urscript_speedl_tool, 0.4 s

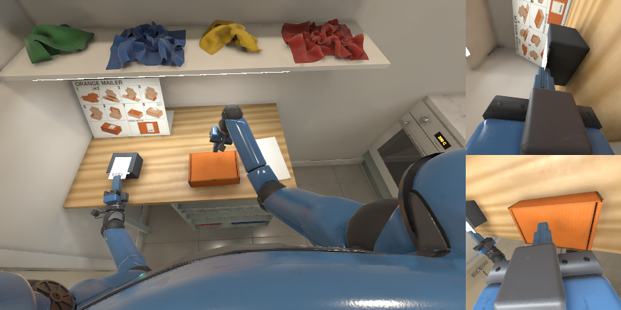R -78 714 476, -34 94 -3, 94 34 7, 0. L -518 779 355, -23 0 97, 0 100 0, 0. Base. Camera 854, 0 85 53, 100 0 0

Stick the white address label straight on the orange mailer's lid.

speedl(in_tool([0.000, 0.000, 0.000, 0.00, 0.00, 0.00]), a=5) # right
rq_move(255) # right
speedl(in_tool([0.002, -0.061, 0.002, 0.00, 0.00, 0.00]), a=5) # left
rq_move(255) # left
set_base([0.000, 0.000, 0.000])
